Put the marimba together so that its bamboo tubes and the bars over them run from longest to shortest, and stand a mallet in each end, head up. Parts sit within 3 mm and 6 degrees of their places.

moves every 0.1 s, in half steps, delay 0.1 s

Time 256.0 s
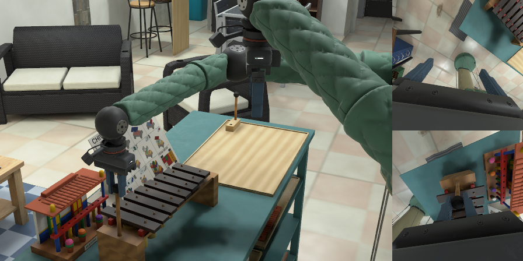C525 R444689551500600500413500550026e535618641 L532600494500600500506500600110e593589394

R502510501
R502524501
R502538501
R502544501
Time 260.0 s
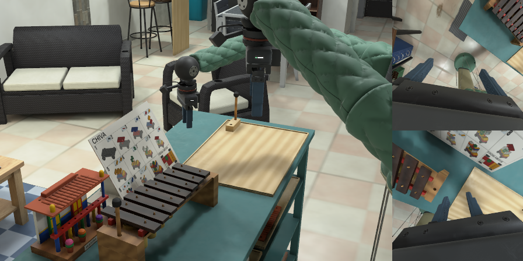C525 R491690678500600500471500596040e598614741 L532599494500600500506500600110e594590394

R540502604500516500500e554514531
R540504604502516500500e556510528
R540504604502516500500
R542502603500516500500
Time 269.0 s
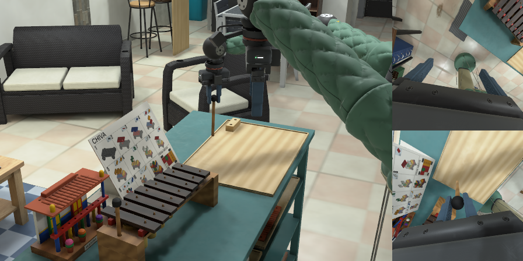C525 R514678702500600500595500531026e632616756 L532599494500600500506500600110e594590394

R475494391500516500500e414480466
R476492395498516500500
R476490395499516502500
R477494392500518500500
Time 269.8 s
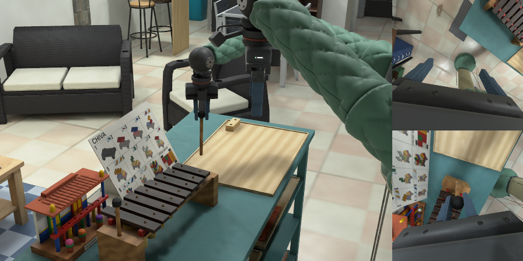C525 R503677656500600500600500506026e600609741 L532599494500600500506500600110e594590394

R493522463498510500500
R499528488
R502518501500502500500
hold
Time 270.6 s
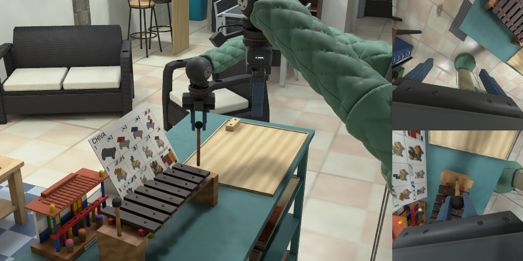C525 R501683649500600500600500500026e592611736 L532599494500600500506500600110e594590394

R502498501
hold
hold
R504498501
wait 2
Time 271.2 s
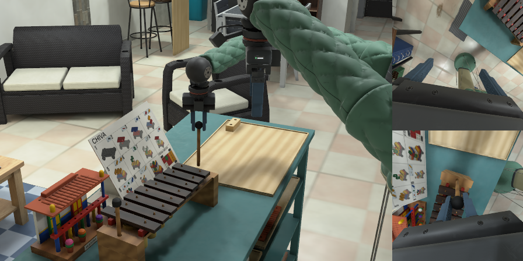C525 R501683650500600500600500500026e592611736 L532599494500600500506500600110e594590394

R502512501
R502526501
R502524500
R502512500
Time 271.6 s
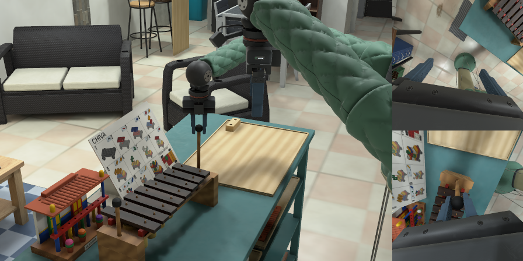C525 R501687650501600500600499500026e592612736 L532599494500600500506500600110e594590394

R502506501
R502504501
R502502500
hold
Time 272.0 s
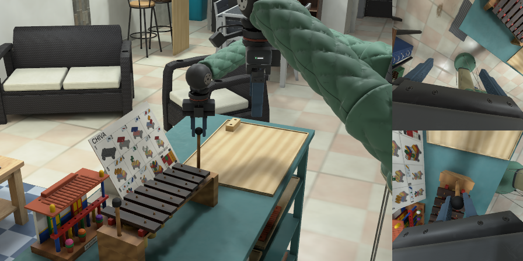C525 R501689650500600500600500500026e592613736 L532599494500600500506500600110e594590394

hold
hold
R502510501
R502524501
R502538501e486512491
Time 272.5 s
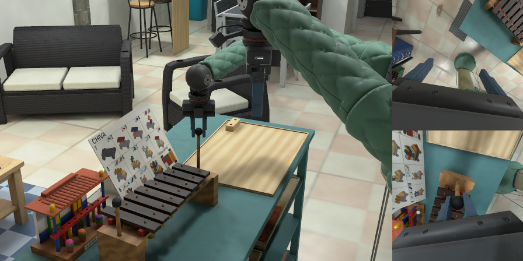C525 R501690650500600500600500500026e592614736 L532599494500600500506500600110e594590394

R502546501
R502538501
R504524499500500500514
R502508500
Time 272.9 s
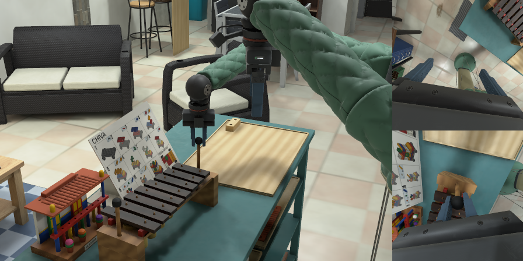C525 R501699650501600500600499500026e591617736 L532599494500600500506500600110e594590394

hold
hold
hold
hold
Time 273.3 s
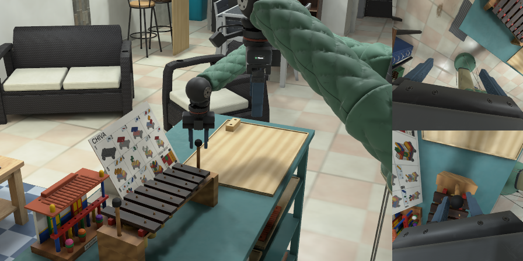C525 R501700650501600500600499500040e590617736 L532599494500600500506500600110e594590394

hold
R502486501
R504470501
R504446499
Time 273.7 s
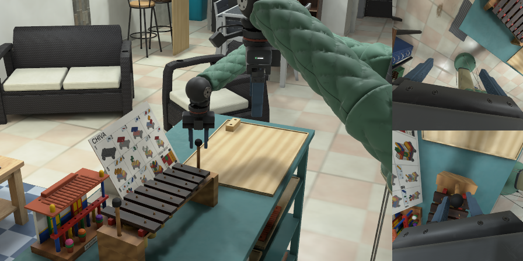C525 R501700650501600500600499500040e590617736 L532599494500600500506500600110e594590394

R506428499500500502540e497472495
R521426491500500502540
R541440482500500500540
R562462473500500500540
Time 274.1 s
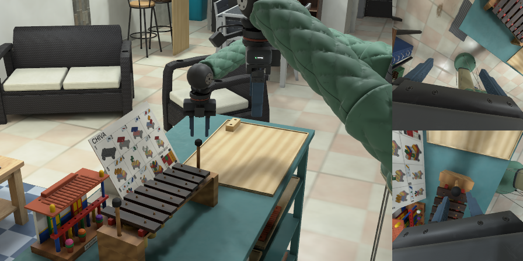C525 R503687649500600500600500500048e593612737 L532599494500600500506500600110e594590394

R578482466500500500540
R582494463500500498522e505498503
R576496466e505496503
R556498475
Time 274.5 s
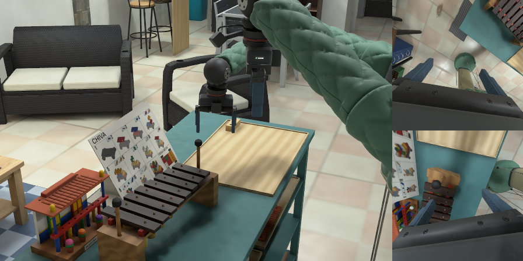C525 R518682642500600500600500500110e597610740 L532599494500600500506500600110e594590394

R535500484
R517498492
hold
hold
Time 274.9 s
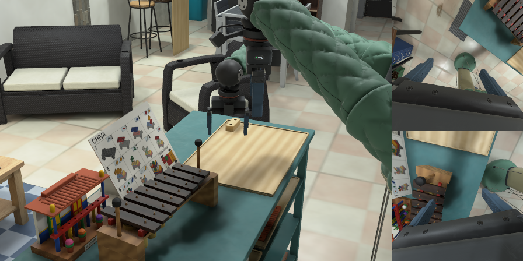C525 R526682638500600500600500500110e598610740 L532599494500600500506500600110e594590394

hold
hold
hold
hold
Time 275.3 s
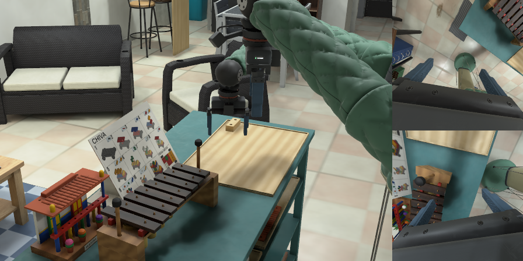C525 R526682638500600500600500500110e599610740 L532599494500600500506500600110e594590394

hold
hold
hold
hold
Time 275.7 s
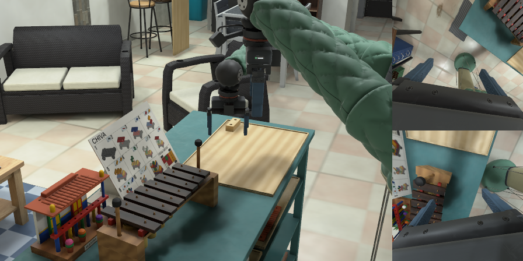C525 R526682638500600500600500500110e599610740 L532599494500600500506500600110e594590394

done
